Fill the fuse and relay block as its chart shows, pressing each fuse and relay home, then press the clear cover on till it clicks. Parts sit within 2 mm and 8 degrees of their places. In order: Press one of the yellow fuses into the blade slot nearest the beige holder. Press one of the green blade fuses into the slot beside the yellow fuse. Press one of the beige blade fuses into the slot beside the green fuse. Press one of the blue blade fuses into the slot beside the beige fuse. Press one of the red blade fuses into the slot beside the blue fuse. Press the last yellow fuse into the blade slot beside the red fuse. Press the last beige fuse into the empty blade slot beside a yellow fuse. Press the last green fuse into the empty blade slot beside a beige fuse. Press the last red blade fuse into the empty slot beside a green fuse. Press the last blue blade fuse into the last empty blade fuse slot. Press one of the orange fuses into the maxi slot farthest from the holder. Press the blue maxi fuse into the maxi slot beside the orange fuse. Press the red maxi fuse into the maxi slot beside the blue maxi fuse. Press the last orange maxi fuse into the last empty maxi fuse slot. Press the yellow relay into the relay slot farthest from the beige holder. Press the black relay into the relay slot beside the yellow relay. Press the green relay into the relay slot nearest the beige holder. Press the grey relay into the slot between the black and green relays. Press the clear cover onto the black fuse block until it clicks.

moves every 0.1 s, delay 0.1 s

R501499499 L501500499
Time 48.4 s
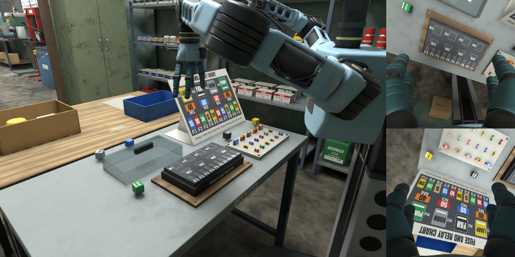C522 R562534534500600500464500407112t519434631i519566631m481566631r481434631e632506552 L497546441500600500536500593111t519566631i519434631m481434631r481566631e519504369

R501498499 L501498499
R501494499e499494500 L501494499e500495501
R501488499e499487500 L501487499e500488501
R501481498e499480500 L501481499e500481501
R501475498e499476500 L501475499e500477501
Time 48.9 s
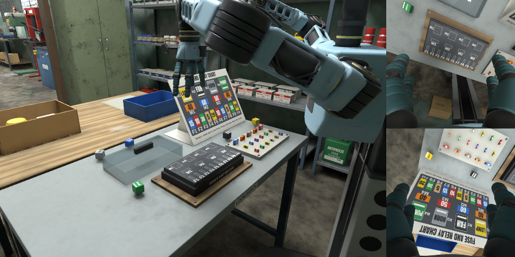C522 R562532534500600500464500407112t519434631i519566631m481566631r481434631e632504552 L497544441500600500536500593111t519566631i519434631m481434631r481566631e519502369

R501469498e498472499 L501470499e500474502
R501469499e498471499 L501469499e500473501
R501470499e499471499 L501470498e500473501
R501472499e499473500 L501472498e500474501
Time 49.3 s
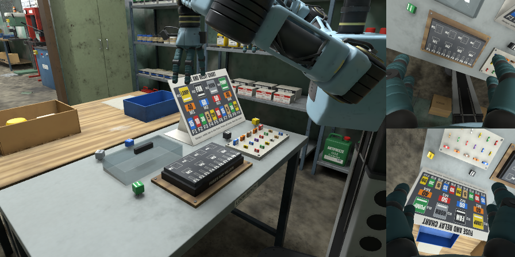C522 R562522533500600500464500407112t519434631i519566631m481566631r481434631e632495552 L497534441500600500536500593111t519566631i519434631m481434631r481566631e519493369

R501475499e499474500 L501475498e500475501
R501475499e499475500 L501475499e500476501
R500476499e499475500 L501476499e499477501
R500475499e499474500 L501475499e499476501
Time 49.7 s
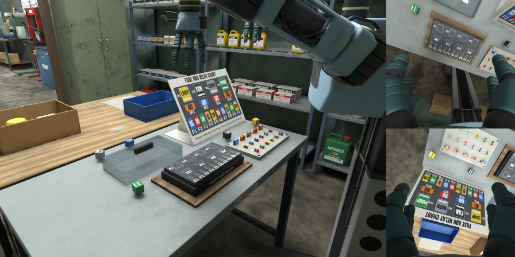C522 R563514534500600500464500407112t519434631i519566631m481566631r481434631e632486552 L497526441500600500536500593111t519566631i519434631m481434631r481566631e519484369

R501474499e499474500 L500475499e500475501
R501474498e499474500 L500474499e500475501
R501474498e499475500 L501474499e500475501
R501475498e499475500 L501475498e500475500
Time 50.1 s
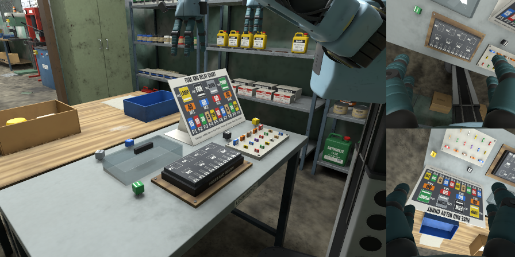C522 R562504534500600500464500407112t519434631i519566631m481566631r481434631e632477552 L497516441500600500536500593111t519566631i519434631m481434631r481566631e519475369

R501475499e499475500 L501475498e500475500
R501475499e499475500 L501475499e499476501
R501474499e499474500 L501474499e499476501
R501474499e499474500 L501475499e499475501
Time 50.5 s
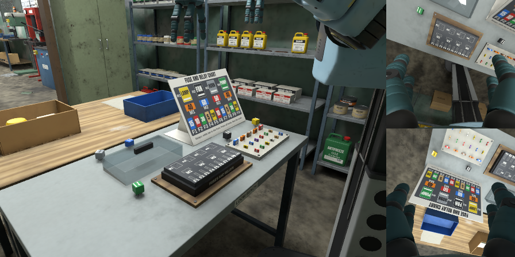C522 R562495534500600500464500407112t519434631i519566631m481566631r481434631e631468552 L497507441500600500536500593111t519566631i519434631m481434631r481566631e519466369

R501477499e500474500 L501478498e499475500
R501482498e500478501 L501483498e499478499
R501489498e500486501 L501489499
hold
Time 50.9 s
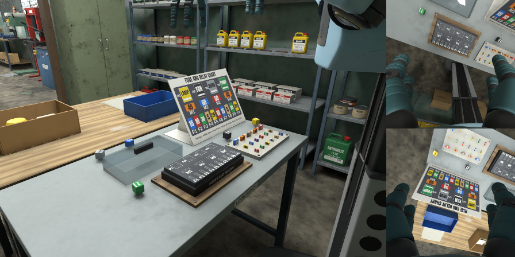C522 R562487534500600500464500407112t519434631i519566631m481566631r481434631e632459552 L497499441500600500536500593111t519566631i519434631m481434631r481566631e519457369

hold
hold
hold
hold
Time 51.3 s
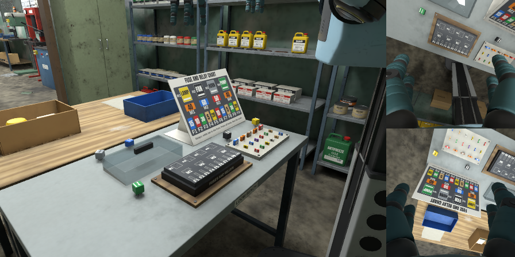C522 R562486534500600500464500407112t519434631i519566631m481566631r481434631e632458552 L497498441500600500536500593111t519566631i519434631m481434631r481566631e519456369

hold
B503506495
B509515486
B517526476
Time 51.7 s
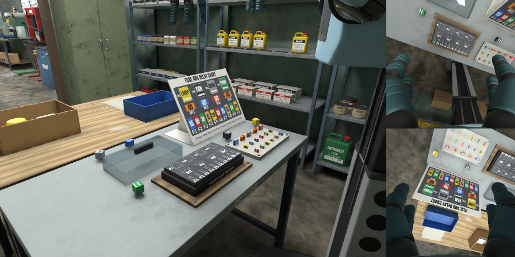C522 R563486534500600500463500407112t519434631i519566631m481566631r481434631e632458552 L497497442500600500537500593111t519566631i519434631m481434631r481566631e518456369

B523535468
B528543461
B532549455
B535553451
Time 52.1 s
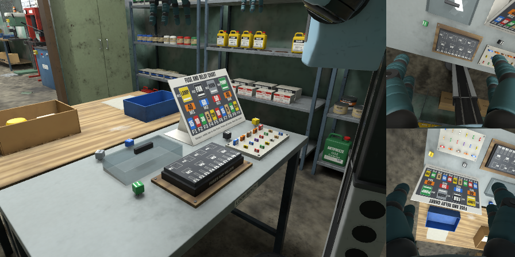C522 R557486527500600500454500411112t519434631i519566631m481566631r481434631e628457540 L482498443500600500546500589111t519566631i519434631m481434631r481566631e499456368

B536554449
B536553450
B534550453
B530545458
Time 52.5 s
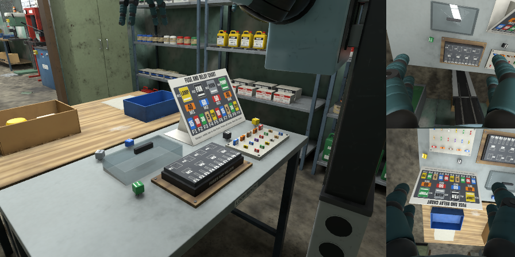C522 R550486520500600500441500419112t519434631i519566631m481566631r481434631e623458523 L462498448500600500559500581111t519566631i519434631m481434631r481566631e469456372

B524538465
B518529473
B512519483
B506509492
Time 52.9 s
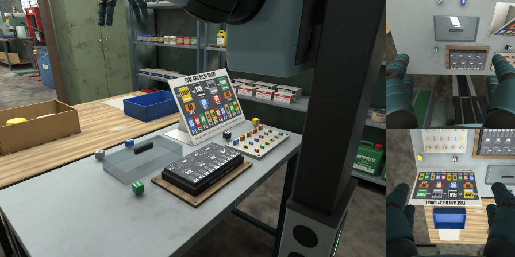C522 R543486515500600500433500425112t519434631i519566631m481566631r481434631e617458510 L449498452501600500567500575111t519566631i519434631m481434631r481566631e447455377

hold
hold
hold
hold
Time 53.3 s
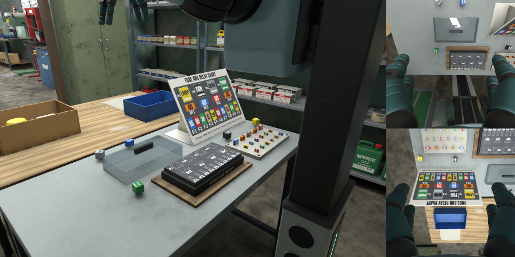C522 R544486516500600500433500426112t519434631i519566631m481566631r481434631e616458509 L450497453500600500567500574111t519566631i519434631m481434631r481566631e444455377

hold
hold
hold
hold
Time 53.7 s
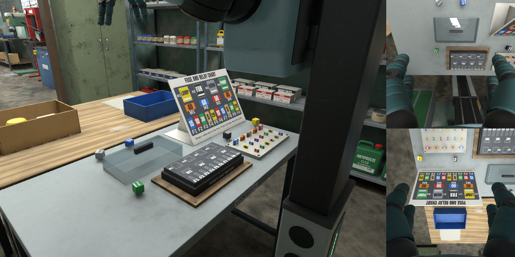C522 R543486516500600500433500426112t519434631i519566631m481566631r481434631e615458509 L449498453500600500567500574111t519566631i519434631m481434631r481566631e444455378

hold
hold
L500500498
L499501497
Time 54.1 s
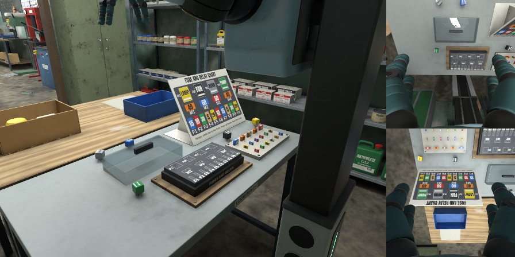C522 R544486516500600500433500426112t519434631i519566631m481566631r481434631e615458509 L450498453500600500567500574111t519566631i519434631m481434631r481566631e444455378

L496506491501500501500
L491513482503500503500
L485523471506500506500
L480531462508500509500
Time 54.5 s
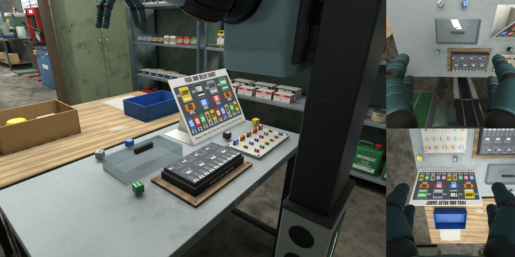C522 R544486516500600500433500426112t519434631i519566631m481566631r481434631e615458509 L447501450498600502567500574111t519566631i519434631m481434631r481566631e443457374

L477536457510500511500
L477537455512500513500
L477537456513500514500
L478537457513500514500
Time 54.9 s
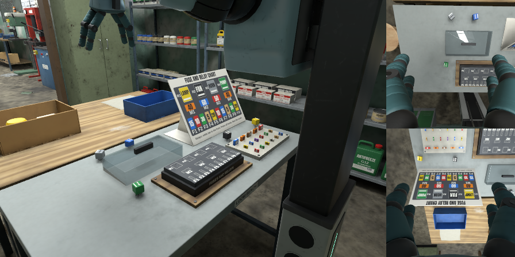C522 R544486516500600500433500426112t519434631i519566631m481566631r481434631e615458509 L439513436484597515567500574111t519566631i519434631m481434631r481566631e441465354

L479536459511500513500
L481533461509500511500
L484527468506500508500
L488520476504500505500
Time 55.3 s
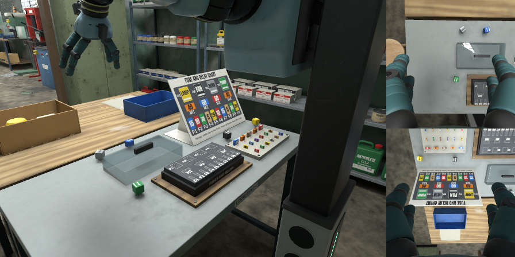C522 R544486516500600500433500426112t519434631i519566631m481566631r481434631e615458509 L431526422469591528567500574111t519566631i519434631m481434631r481566631e446477332

L493512486
L497505493
hold
hold
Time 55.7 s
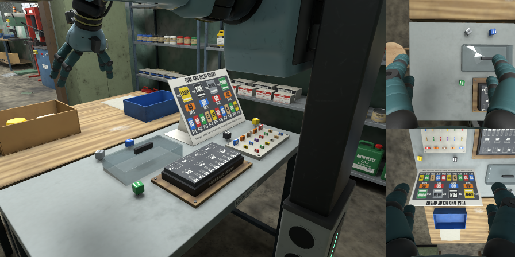C522 R544486516500600500433500426112t519434631i519566631m481566631r481434631e615458509 L428530417467589531567500574111t519566631i519434631m481434631r481566631e451482324

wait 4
L501499499
hold
hold
R501500499
R501502500500498500500
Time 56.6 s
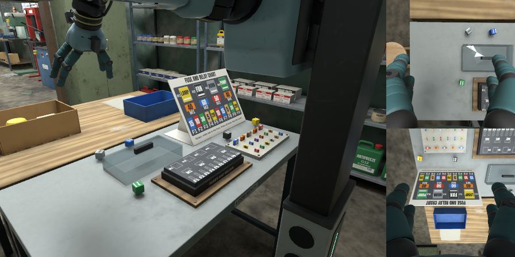C522 R544486516500600500433500426112t519434631i519566631m481566631r481434631e615458509 L428530417467589530567500574111t519566631i519434631m481434631r481566631e451482324

R499506501501494499500
R498511502502489497500e494505506
R496516503502484496500e491509509 L501500499
R495522505502480495500e489513511
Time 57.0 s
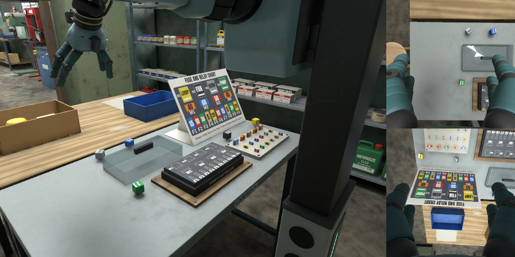C522 R543489516502600501440502420112t519434631i519566631m481566631r481434631e614458509 L428530417467589530567500574111t519566631i519434631m481434631r481566631e451482324

R495527506502476494500e489515511
R495531507502472494500e489519512
R496533506502469494500e489522512
R497536506501467493500e490527512
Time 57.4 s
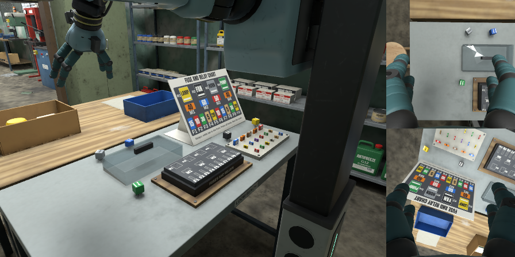C522 R541499519509599505467508406112t519434631i519566631m481566631r481434631e610463514 L428530417467589530567500574111t519566631i519434631m481434631r481566631e451483323

R499538507501466493500e492528510
R501539507500466493500e494529508
R503538507500467493500e497529506
R506537506500468493500e499530504
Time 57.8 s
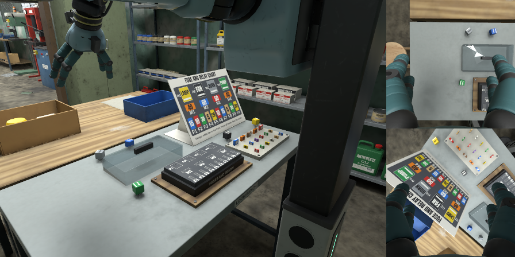C522 R540510522514599510504509401112t519434631i519566631m481566631r481434631e607473517 L428530417467589530567500574111t519566631i519434631m481434631r481566631e451483323

R508534505500470493500e502527502
R509532505500472493500e503525501
R510528505499475493500e503523499 Le499501501
R510525504499478493500e503520498
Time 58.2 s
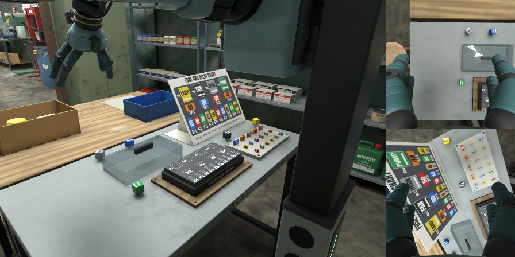C522 R542523524518597515542507409112t519434631i519566631m481566631r481434631e608483518 L428530417467589530567500574111t519566631i519434631m481434631r481566631e451483323

R511520503500482493500e503515498
R510516503500485495500e504512497
R508511502500489496500e503509498
R506507501500493497500e502506499
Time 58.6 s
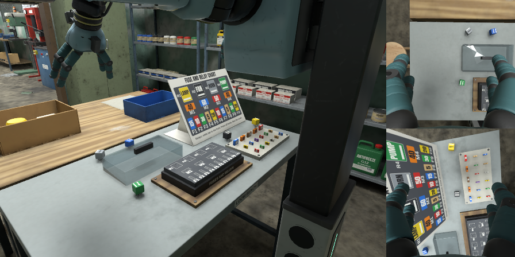C522 R546532526522596520564501423112t519434631i519566631m481566631r481434631e610489517 L428530417467589530567500574111t519566631i519434631m481434631r481566631e451483323

R503504500e500503500
Re500503500
hold
R501500499
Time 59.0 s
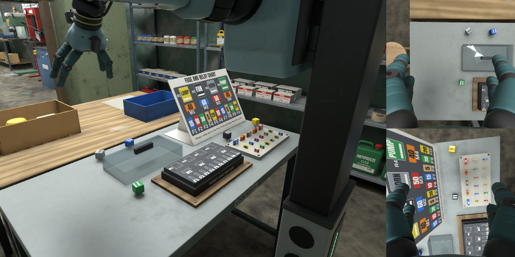C522 R547533526523595521568500426112t519434631i519566631m481566631r481434631e610490517 L428530417467589530567500574111t519566631i519434631m481434631r481566631e451483323

hold
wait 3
R502499498
hold
hold
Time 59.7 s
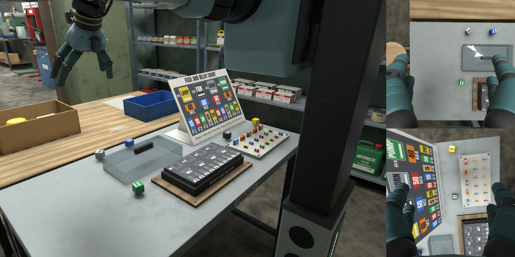C522 R547533526523595521567500426112t519434631i519566631m481566631r481434631e610491517 L428530417467589530567500574111t519566631i519434631m481434631r481566631e451482323

hold
R505510493500499501500t500502500i500498500m500498500r500502500
R510522486499499502500t500512500i500488500m500488500r500512500
R516536478497499504500
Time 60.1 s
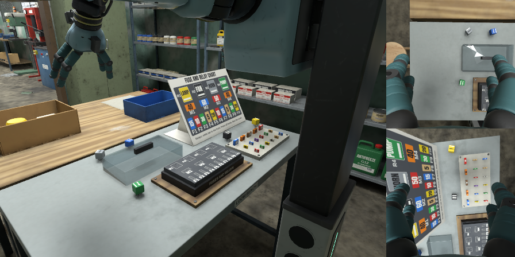C522 R548535525522595521568500426112t519435631i519565631m481565631r481435631e611491517 L428530417467589530567500574111t519566631i519434631m481434631r481566631e451482323

R520544473494499506500t500511500i500489500m500489500r500511500
R522548470491499509500t500511499i500490499m500490499r500510499
R522549469490498511500t500511500i500489500m500489500r500511500
R523548469488498512500t500511500i500489500m500489500r500511500
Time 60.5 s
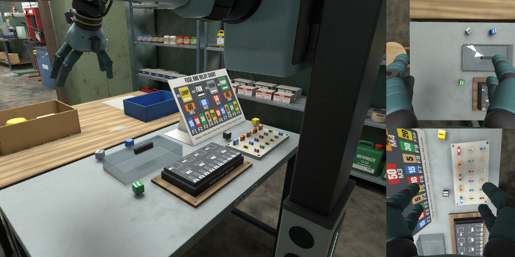C522 R553549517517597516569500427087t519449631i519552631m481552631r481448631e620489512 L428530417467589530567500574111t519566631i519434631m481434631r481566631e451482323

R523548469486497514500t500512500i500488500m500488500r500512500
R524547469485498515500t500512500i500489500m500489500r500511500
R525547469485498516500t500512500i500489500m500489500r500511500
R526547469486498515500t500512500i500488500m500488500r500512500
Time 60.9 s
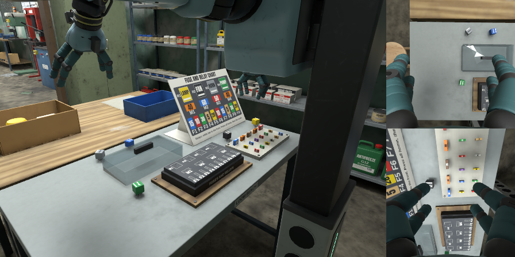C522 R562569504499600498571500430056t519466631i519538631m481537631r481463631e631482504 L428530417467589530567500574111t519566631i519434631m481434631r481566631e451482324

R527547470486498514500t500511500i500488500m500488500r500512500e508494490
R526548471487498512500t500505500i500489500m500489500r500511500
R524550473489498511500t500504500i500494500m500494500r500506500
R520553478491498509500i500498499m500498499r500502499
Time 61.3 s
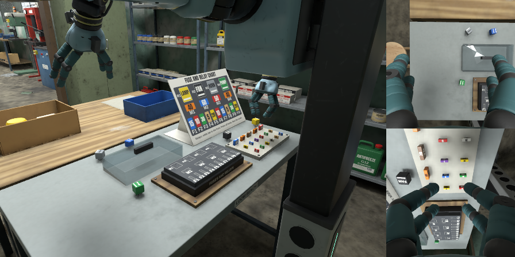C522 R569584495484597483573500431033t519477631i519526631m481526632r481474632e634479501 L428530417467589530567500574111t519566631i519434631m481434631r481566631e451482324

R516553483493499508500t500507498i500492497m500492497r500508497
R511546490495499505500t500501500i500498500m500498500r500502500
R506536494
R503521498
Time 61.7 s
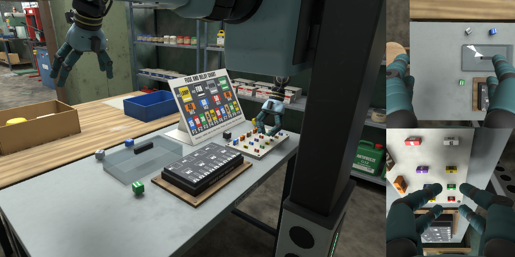C522 R575604488475593472574500433024t519480631i519520630m481520630r481480630e631487505 L428530417467589530567500574111t519566631i519434631m481434631r481566631e451482324

hold
hold
hold
hold
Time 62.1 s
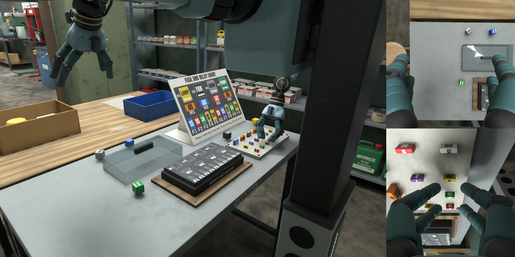C522 R575608488475593472574500433027t519479631i519522631m481522631r481478631e629491506 L428530417467589530567500574111t519566631i519434631m481434631r481566631e451482324

hold
hold
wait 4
R500506499
R500513500
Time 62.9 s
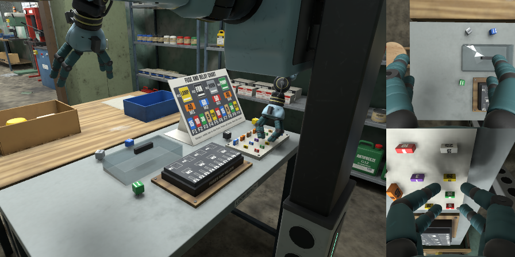C522 R575608488475593472574500433027t519479631i519522631m481522631r481478631e629491506 L428530417467589530567500574111t519566631i519434631m481434631r481566631e451482324

R500514500
R501510500
hold
hold
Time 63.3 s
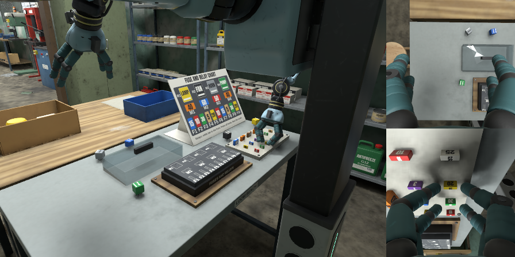C522 R575612488475593472574500433027t519479631i519522631m481522631r481478631e627494507 L428530417467589530567500574111t519566631i519434631m481434631r481566631e451482324

hold
hold
Rt500505500i500494500m500494500r500507500
Ri500489500m500489500r500511500
Rt500505500i500494500m500494500r500506500
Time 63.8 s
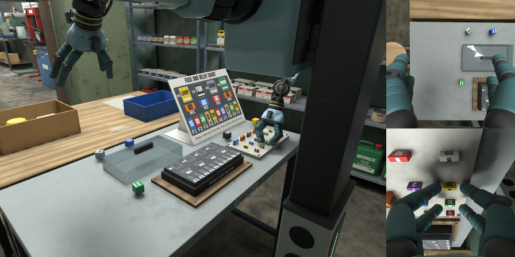C522 R575612488475593472574500433022t519481631i519519631m481519631r481481631e627495507 L428530417467589530567500574111t519566631i519434631m481434631r481566631e451482324

Rt500505500i500494500m500494500r500506500
Rt500508497i500489495m500490495r500511495
Rt500521489i500468481m500470482r500530482
R500498499t500531480i500455465m500460467r500540467
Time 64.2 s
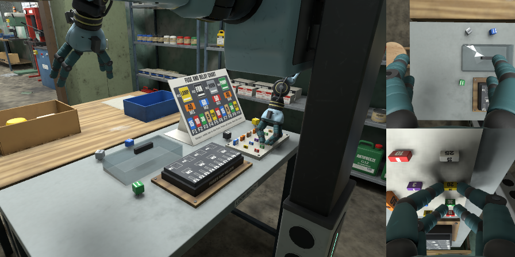C522 R575612488475593472574500433014t519485631i519515632m481509629r481492629e627495507 L428530417467589530567500574111t519566631i519434631m481434631r481566631e451482324

R500488499t500528483i500459469m500468475r500531475
R500476499i500458469r500531476
R496462496t500528484i500456466m500467474r500533474
R488455489499500500500t500529483i500455464m500466472r500533472
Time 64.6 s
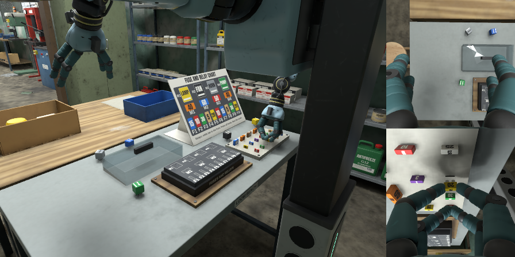C522 R575607488475593473574500433012t519486630i519514631m481505627r481496627e628492506 L428530417467589530567500574111t519566631i519434631m481434631r481566631e451482324

R475461478
R463473468498499500500
R455487462498499499500
R453495459498499499500t500528483i500456465m500467473
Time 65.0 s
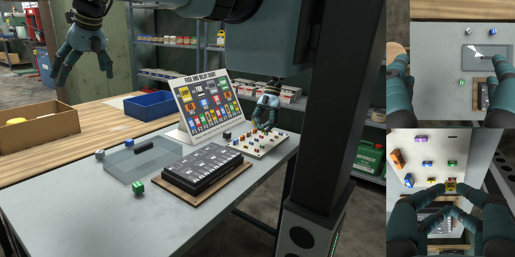C522 R565594480476593471575499433012t519486630i519514631m481505627r481496627e631486505 L428530417467589530567500574111t519566631i519434631m481434631r481566631e451482324

R452498459498499499500
R452499459499499499500e462544515
R453499459499499499500
R455500461499499499500
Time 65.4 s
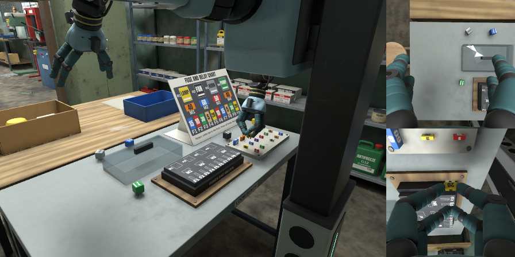C522 R548594465478592469575496434012t519486630i519514631m481505627r481496627e621500510 L428530417467589530567500574111t519566631i519434631m481434631r481566631e451482324

R462502466
R470507474
R482513483
R492516492
